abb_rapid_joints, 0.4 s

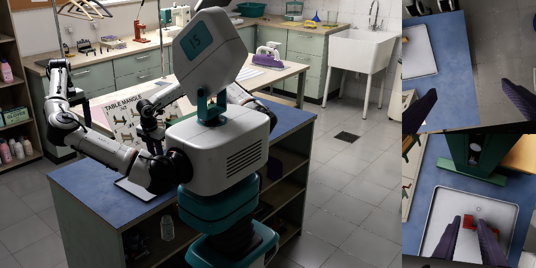R joints 115 10 -119 90 -68 76 152, 458 -65 82, 3 -17 -98, -99 -14 0, 34. L joints 118 33 -96 64 108 -109 33, 538 257 289, 0 0 -100, 0 100 0, 128. Torso joints 396. Base. Camera -725 835 922, 64 -63 -44, -71 -71 -2
T_ROB_R: MoveAbsJ [115.3,9.5,-119.4,90.4,-68.2,76.1,152.2], vmax, fine, tool0;
T_ROB_R: g_MoveTo 33.7;
T_ROB_L: MoveAbsJ [118.1,33.1,-96.0,64.2,107.5,-108.6,32.8], vmax, fine, tool0;
T_ROB_L: g_MoveTo 128.0;
Set_torso [396.3];
Set_base [0.0,0.0,0.0];

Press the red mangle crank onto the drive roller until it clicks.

T_ROB_R: MoveAbsJ [110.2,8.1,-122.2,89.6,-71.8,71.6,153.6], vmax, fine, tool0;
